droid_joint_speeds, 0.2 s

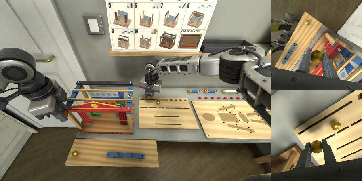R joints 82 23 -111 69 -88 66 -107, 519 -141 101, -1 0 -100, -44 -90 0, 26. L joints 65 60 -64 127 82 -100 167, 346 227 253, 0 1 -100, 97 23 0, 26. Torso joints 480. Base. Head -7 47. Camera 119 -10 593, 68 -8 -73, -12 -99 0

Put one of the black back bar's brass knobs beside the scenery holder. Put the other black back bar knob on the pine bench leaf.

[-0.38, -0.16, -0.07, -0.41, -0.12, -0.31, 0.75, 0.82, -0.55, 0.22, -0.27, 0.48, -0.59, 0.47, -0.01, 0.82, 0.000, 0.000, 0.000, 0.00, 0.00, 0.00]
